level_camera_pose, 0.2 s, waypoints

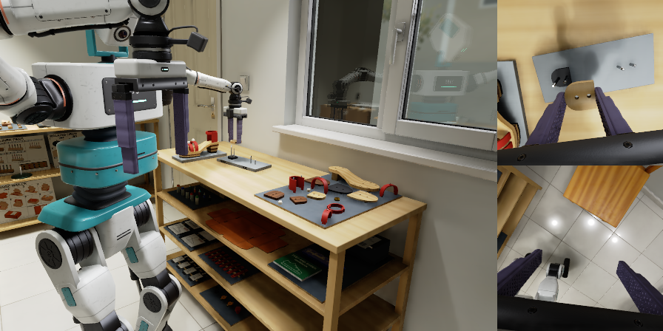R -160 153 582, 0 100 0, -42 0 -91, 128. L -65 348 1662, 0 100 -1, 69 -1 -72, 49. Base. Camera 472, 0 28 96, 100 -1 0
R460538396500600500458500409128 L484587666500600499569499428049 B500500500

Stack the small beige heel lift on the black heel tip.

R460538395 L481588674500600500571500430039
